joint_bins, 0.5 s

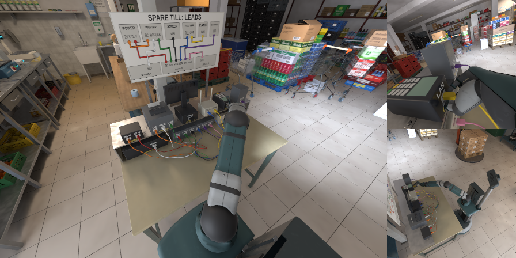R joints 51 58 62 -2 70, 617 -631 189, 82 -12 -56, -17 -99 -3, 7, tips 13 30 123, 17 68 126, 6 37 75. Torso joints 657. Base. Head -34 42. Camera 10 127 766, 62 -41 -67, -55 -83 0

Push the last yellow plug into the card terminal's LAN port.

130 122 137 125 128 43 128 128 129 127 127 128 128 131 128 128 128 128 128 128 128
